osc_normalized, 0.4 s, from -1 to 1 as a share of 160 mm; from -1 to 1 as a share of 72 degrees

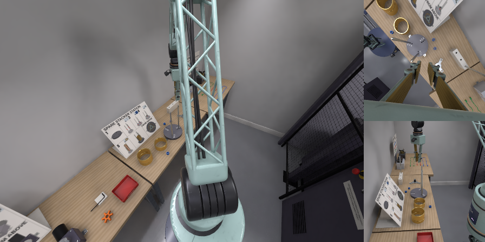R 520 -557 358, -1 0 -100, 71 -71 0, 26. Camera 25 141 908, 39 -60 -70, -84 -54 0

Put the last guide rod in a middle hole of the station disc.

[0.349, -0.474, 0.011, 0.010, 0.000, 0.356, 0.67]
